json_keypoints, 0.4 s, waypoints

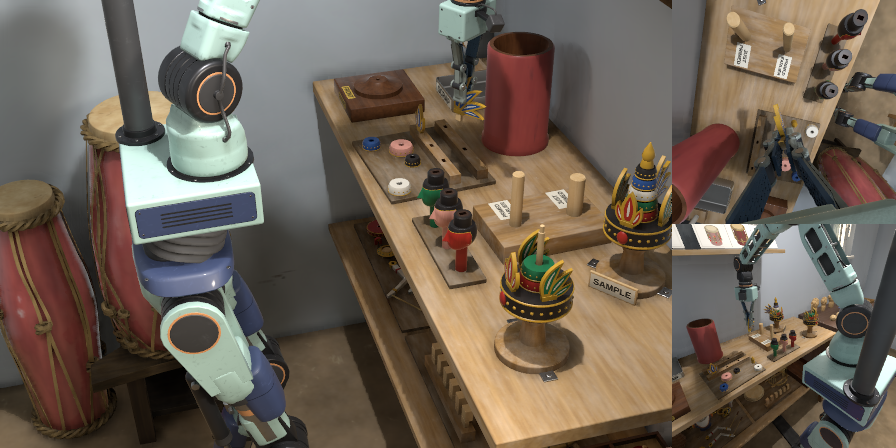R 529 109 240, 0 3 -100, -85 -52 -1, 7. Base. Camera -64 -1462 1045, 17 82 -55, 97 -23 -4
{"arm": {"points": [529.0, 104.4, 359.7, 540.2, 115.7, 240.0, 517.0, 101.4, 239.6]}, "base": [0.0, 0.0, 0.000]}

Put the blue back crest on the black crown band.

{"arm": {"points": [525.8, -40.1, 381.3, 531.3, -30.4, 261.4, 518.4, -45.7, 261.2]}, "base": [-0.1, 0.0, 0.000]}
